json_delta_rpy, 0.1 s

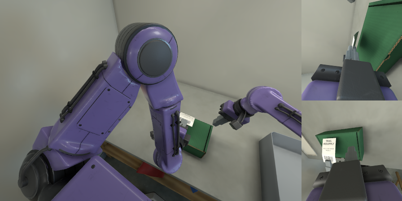R 539 -23 158, -3 34 -94, 10 -93 -34, 0. L 458 98 155, 94 9 -33, -33 -3 -94, 0. Base. Head 34 49. Camera 115 43 663, 55 37 -75, 56 -83 0

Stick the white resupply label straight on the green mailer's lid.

{}
